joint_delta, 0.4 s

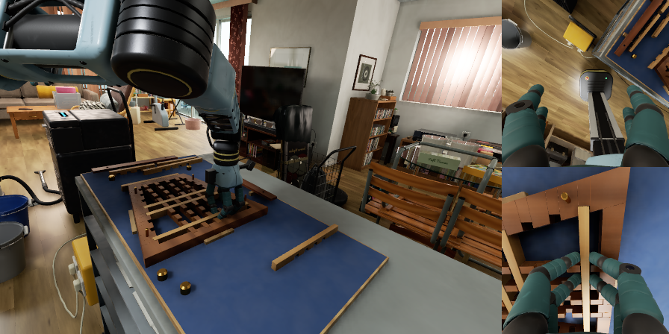R joints 33 98 -59 107 -91 64 -45, 350 -489 39, 0 -1 -100, -55 -83 1, 9, tips 19 -14 130, 19 11 130, -19 12 130, -19 -13 131. L joints 118 47 -93 115 -65 98 -20, 385 144 308, 0 0 -100, 0 -100 0, 112, tips 19 66 131, 19 -66 131, -19 -66 131, -19 66 131. Torso joints 748. Base. Camera -172 -666 372, 91 21 -35, 25 -97 8

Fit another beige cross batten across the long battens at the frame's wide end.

R506511507507512511496504t500499500i500503501m500503501r500499500 L500500500501500500500500 B500500500
